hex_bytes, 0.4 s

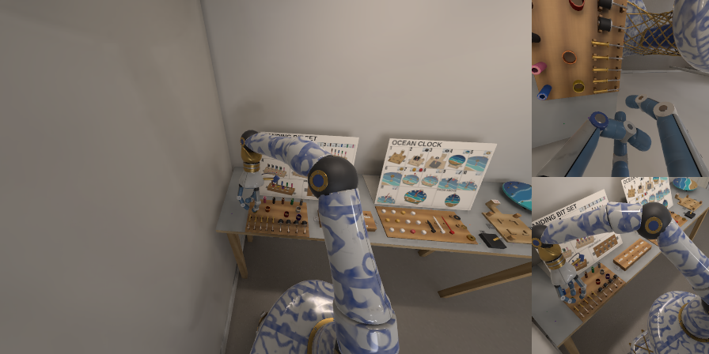R -54 575 392, -2 90 -44, -49 -39 -78, 26, tips 0 29 102, 15 9 147, -15 9 147. Base. Camera 1541, 0 72 69, 100 0 0

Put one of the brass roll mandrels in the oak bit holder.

6E57749CD76893342BD16800800800800800800800800800800800800
